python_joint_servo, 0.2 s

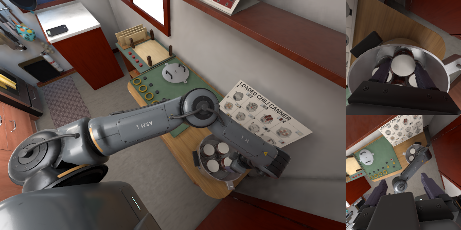R joints 153 2 -137 52 74 111 -53, 450 -13 747, 16 11 -98, -31 -94 -16, 94. L joints 93 -17 -118 64 -65 15 -88, 464 -128 129, 0 0 -100, -99 -15 0, 64. Torso joints 767. Base. Head 47 63. Camera 203 46 790, 31 33 -89, 73 -68 0
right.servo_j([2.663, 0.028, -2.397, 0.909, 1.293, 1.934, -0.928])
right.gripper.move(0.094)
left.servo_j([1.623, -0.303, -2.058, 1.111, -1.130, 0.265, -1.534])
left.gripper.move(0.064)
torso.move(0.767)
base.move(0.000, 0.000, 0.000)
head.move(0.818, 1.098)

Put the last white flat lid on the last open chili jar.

left.servo_j([1.605, -0.312, -2.070, 1.096, -1.120, 0.259, -1.538])
left.gripper.move(0.054)
